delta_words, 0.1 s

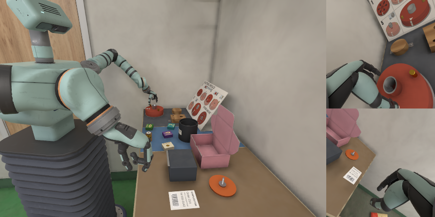R -58 245 270, 0 100 0, 99 0 -11, 11, tips 12 23 104, 13 56 105, 5 37 62. L -81 404 1185, 2 100 -1, -69 0 -72, 47, tips 13 1 104, 13 -80 105, 6 -36 62. Base. Camera 509, 0 36 93, 100 0 0

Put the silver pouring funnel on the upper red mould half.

R right 0 open 1t500500500i500500500m500500500 L left 16 up 34 near 10 tipaway 0 open 1t500501500i500499500m500500500 B500500500
